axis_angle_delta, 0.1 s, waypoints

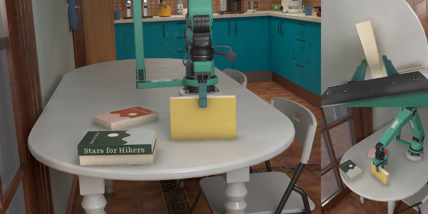R 467 -79 113, 0 0 -100, 98 -18 0, 46. Camera 1761 -321 420, -97 9 -24, 10 99 -4

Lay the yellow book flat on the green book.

position: 0.0 0.0 -0.4; rotation: 0.17 -0.60 0.78 0.3; gripper: 0.0
